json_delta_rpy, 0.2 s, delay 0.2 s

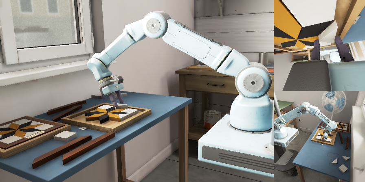R 603 109 829, -43 0 -90, 0 -100 0, 38. Camera -136 1040 1146, 54 -81 -22, -83 -55 -4

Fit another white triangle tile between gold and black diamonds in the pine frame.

{"arm": {"position": {"x": -0.2, "y": 0.5, "z": -3.5}, "grip": 0.74}}
